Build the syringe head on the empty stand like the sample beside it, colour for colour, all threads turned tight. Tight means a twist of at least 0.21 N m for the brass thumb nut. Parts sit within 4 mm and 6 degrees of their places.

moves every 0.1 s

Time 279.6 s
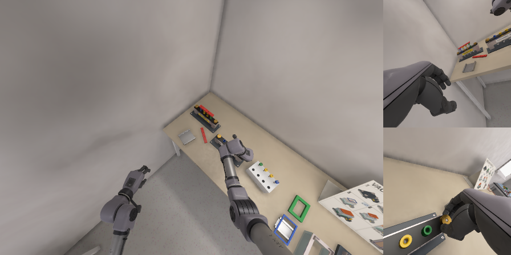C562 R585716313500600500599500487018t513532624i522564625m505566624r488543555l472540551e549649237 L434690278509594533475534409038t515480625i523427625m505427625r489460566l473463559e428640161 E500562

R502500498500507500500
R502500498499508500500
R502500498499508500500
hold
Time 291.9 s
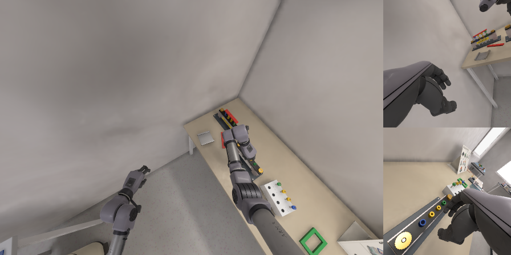C562 R585703310500600500574500432038t515520624i523573625m505573625r489540566l473538559e551641249 L434689274509594533475534409038t515480625i523427625m505427625r489460566l473463559e428639157 E500562

R499501504500487500500
R499501505500483500500
R499501506500481500500
R499501506500480500500
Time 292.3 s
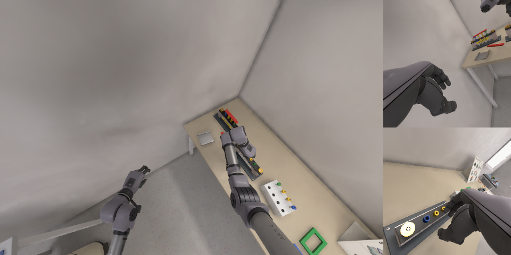C562 R585704311500600499588500452038t515520624i523573625m505573625r489540566l473538559e549643245 L434689274509594533475534409038t515480625i523427625m505427625r489460566l473463559e428639157 E500562

R499501506500481500500
R500501506500480500500
R500501506501480500500
R499502506501480500500
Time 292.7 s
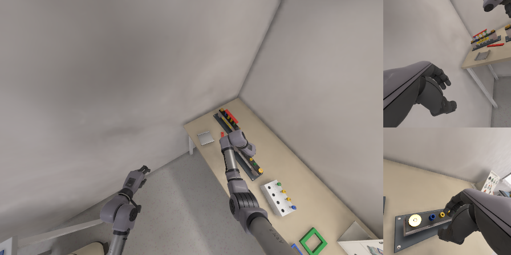C562 R585704314500600500598500479038t515520624i523573625m505573625r489540566l473538559e548645240 L434689274509594533475534409038t515480625i523427625m505427625r489460566l473463559e428639157 E500562

R499502505500481500500
R499501506500481500500
R500501506501480500500
R500501506501480500500
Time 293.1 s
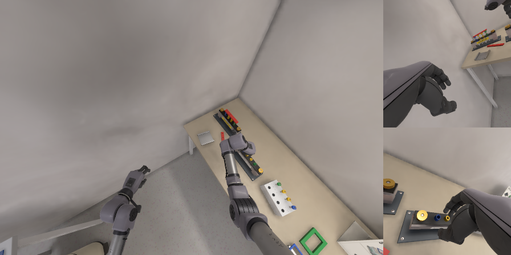C562 R584705317500600500600500508038t515520624i523573625m505573625r489540566l473538559e548648235 L434689274509594533475534409038t515480625i523427625m505427625r489460566l473463559e428639157 E500562

R500501505500481500500
R499501506500481500500
R499501506501480500500
R499501506501480500500
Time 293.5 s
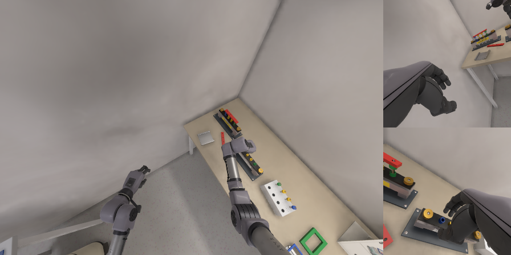C562 R584705319500600500593500536038t515520624i523573625m505573625r489540566l473538559e549649230 L434689274509594533475534409038t515480625i523427625m505427625r489460566l473463559e428639157 E500562

R500501506500481500500
R500501506500480500500
R499501506500480500500
R499501505500481500500
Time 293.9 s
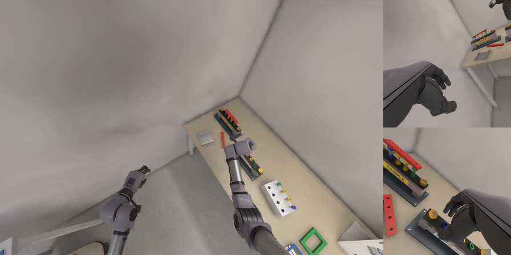C562 R584706322500600499580500561038t515520624i523573625m505573625r489540566l473538559e552651226 L434689274509594533475534409038t515480625i523427625m505427625r489460566l473463559e428639157 E500562

R500501506501481500500
R500501506501481500500
R499501506500480501500
R499501506500481501500
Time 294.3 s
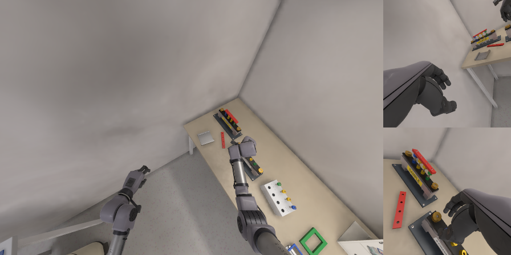C562 R583706324500600500559500581038t515520624i523573625m505573625r489540566l473538559e555651224 L433689274509594533475534409038t515480625i523427625m505427625r489460566l473463559e428639157 E500562

R500501506500480500500
R500501505500481500500
R500501505500480500500
R499501506500480500500
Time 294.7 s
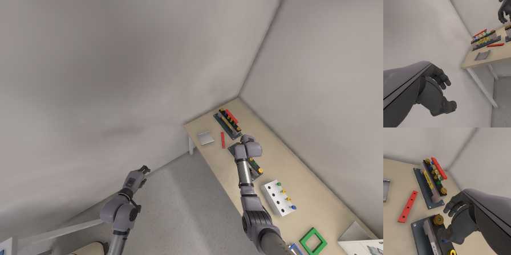C562 R583707326500600500534500594038t515520624i523573625m505573625r489540566l473538559e560651224 L434689274509594533475534409038t515480625i523427625m505427625r489460566l473463559e428639157 E500562

R499501506500480500500
R500501506500481501500
R500500504500485501500
R500500503500490500500
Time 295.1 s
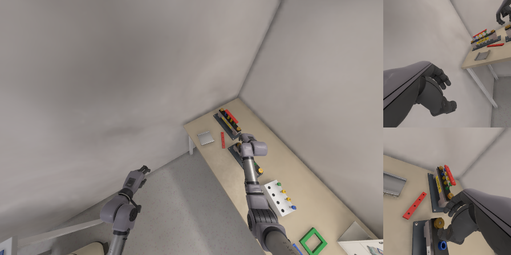C562 R583707329500600500511500599038t515520624i523573625m505573625r489540566l473538559e565650226 L434689274509594533475534409038t515480625i523427625m505427625r489460566l473463559e428639157 E500562

R499500502501495500500
hold
R501500500500500500500
hold
R500501500
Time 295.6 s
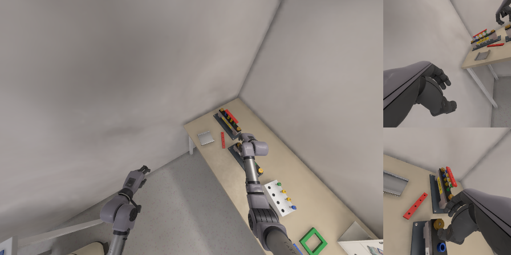C562 R583707329500600500508500600038t515520624i523573625m505573625r489540566l473538559e566650226 L434689274509594533475534409038t515480625i523427625m505427625r489460566l473463559e428639157 E500562

R499505499
R499510499
R499515500
R500516501499500500500
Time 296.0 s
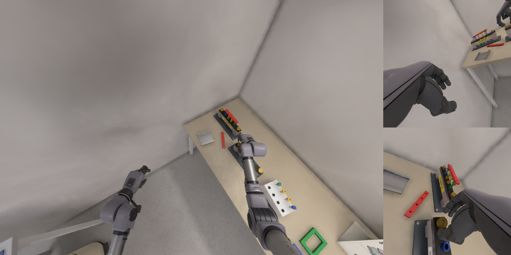C562 R583712329500600500508500600038t515520624i523573625m505573625r489540566l473538559e565650227 L434689274509594533475534409038t515480625i523427625m505427625r489460566l473463559e428639157 E500562

R500513500
R500509500500500500500
R500505500
hold
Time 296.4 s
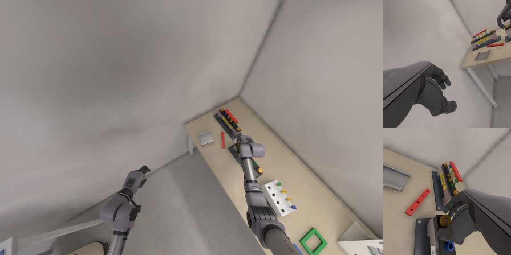C562 R583715329500600500508500600038t515520624i523573625m505573625r489540566l473538559e564649228 L434689274509594533475534409038t515480625i523427625m505427625r489460566l473463559e428639157 E500562

hold
Ri500499500m500499500
Rt500504500i500496500m500495500
hold
Ri500496500m500495500
Rt500503500i500496500m500495500
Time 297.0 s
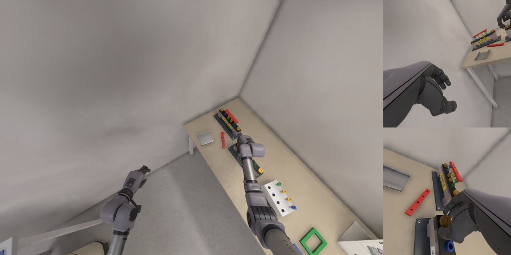C562 R583715329500600500508500600030t515524624i522569625m505568625r489540566l473538559e564649228 L434689274509594533475534409038t515480625i523427625m505427625r489460566l473463559e428639157 E500562

Rt500503500i500496500m500495500
Rt500503500i500496500m500501500
Rt500503500i500496500
Rt500503500i500501500
Rt500504500i500501500
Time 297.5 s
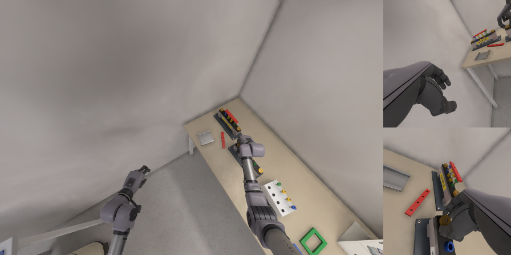C562 R583715329500600500508500600024t515529624i522567625m505568625r489540566l473538559e564649228 L434689274509594533475534409038t515480625i523427625m505427625r489460566l473463559e428639157 E500562

Rt500501500
Rt501509498i499492498m500494498r500500499l500500499
Rt502517495i499488497m500490497r500500497l500500497
Rt502518494i499488497m500490497
Rt502522492i499487496m500490496r500500497
R500500500500503500500t503525490i499485495m500488495r500500497l500500498
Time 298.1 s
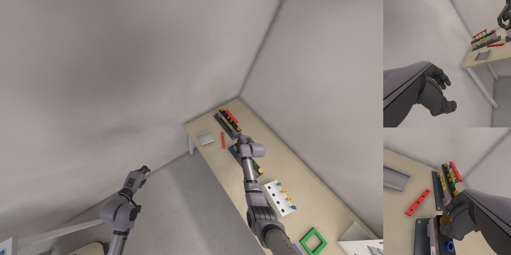C562 R583715329500600500508500600020t514531624i522565625m505566625r489540562l473538556e564649228 L434689274509594533475534409038t515480625i523427625m505427625r489460566l473463559e428639157 E500562

R500500500500507500500l500500498
R500500500500509500500r500500497l500500498
R500500500500509500500t505528488i499483494m500486494l500501498
R500500500500509500500t506532486i499482494m500484493r500501497l500501498
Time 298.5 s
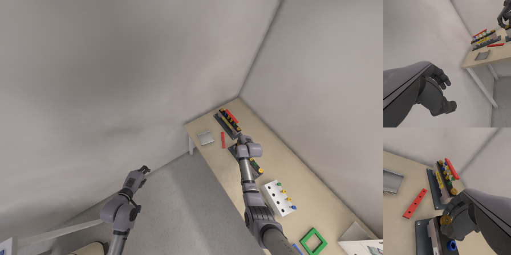C562 R583715329500600500520500598019t513531623i522564625m505566625r489540559l473538553e562650228 L433689274509594533475534409038t515480625i523427625m505427625r489460566l473463559e428639157 E500562

R501500500500508500500t508535483i498480493m500482492l500501498
R501500500500508499500r500501498l500501498
R502500500500508499500t507535483i499482493r500501498
R502500500500506500500l500501499
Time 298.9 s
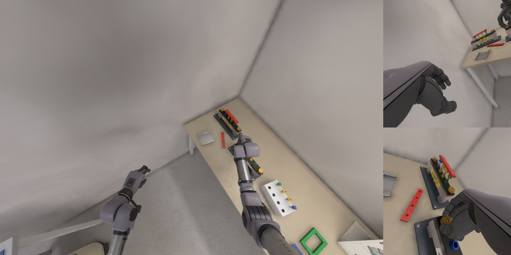C562 R582715329500600500531500595018t514531623i522563625m505566625r488542556l472539551e560650228 L433689274509594533475534409038t515480625i523427625m505427625r489460566l473463559e428639157 E500562

hold
hold
R502500499499504499500
R503500499500508499500
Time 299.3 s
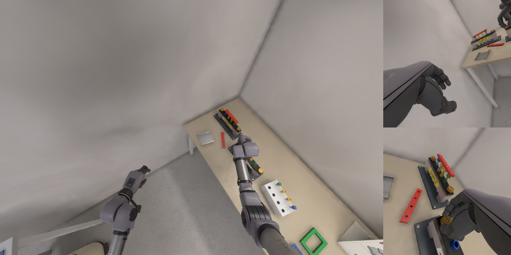C562 R582715329500600500535500594018t513532623i522562625m505566625r488542556l472540551e559650228 L433689274509594533475534409038t515480625i523427625m505427625r489460566l473463559e428639157 E500562

R503500499500510500500
R503500499500510500500
R503500499499510499500
R503500499499510499500t510535483m500481491r500501500
